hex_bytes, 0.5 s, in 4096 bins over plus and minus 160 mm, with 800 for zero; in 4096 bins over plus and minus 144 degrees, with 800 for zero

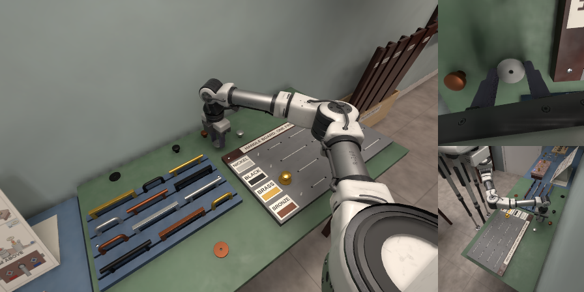R -53 580 595, 0 100 0, 65 0 -76, 41. Base. Camera 613, -6 71 70, 100 8 0

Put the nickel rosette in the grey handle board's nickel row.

981B7B561801802720FC9800800800
